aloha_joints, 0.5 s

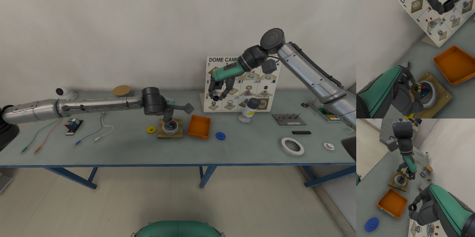R joints 81 43 -49 85 94 -83 -40, 593 -156 881, 0 1 -100, 25 97 1, 8, tips 16 31 125, 16 63 126, 7 45 63, -10 43 56, -22 42 51. L joints 99 37 -97 109 45 -67 73, 563 37 773, 3 0 -100, -98 19 -3, 17, tips 17 -24 107, 17 -69 108, 6 -44 67, -10 -41 60, -21 -40 54. Torso joints 141. Base. Head 0 32. Camera 203 0 1175, 67 0 -74, 0 -100 0
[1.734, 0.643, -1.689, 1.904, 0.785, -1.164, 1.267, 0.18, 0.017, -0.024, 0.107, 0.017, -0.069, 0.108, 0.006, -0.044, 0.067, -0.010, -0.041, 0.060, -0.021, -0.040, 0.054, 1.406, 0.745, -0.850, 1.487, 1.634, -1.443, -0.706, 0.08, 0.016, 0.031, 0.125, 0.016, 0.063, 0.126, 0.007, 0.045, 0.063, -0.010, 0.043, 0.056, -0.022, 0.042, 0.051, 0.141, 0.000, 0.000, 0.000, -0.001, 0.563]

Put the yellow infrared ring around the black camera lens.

[1.714, 0.639, -1.696, 1.891, 0.762, -1.151, 1.273, 0.03, 0.017, -0.026, 0.106, 0.018, -0.065, 0.106, 0.006, -0.044, 0.067, -0.010, -0.041, 0.060, -0.021, -0.040, 0.054, 1.406, 0.745, -0.850, 1.487, 1.634, -1.443, -0.706, 0.00, 0.017, 0.043, 0.122, 0.017, 0.051, 0.123, 0.007, 0.045, 0.063, -0.010, 0.042, 0.056, -0.022, 0.042, 0.051, 0.141, 0.000, 0.000, 0.000, 0.000, 0.563]
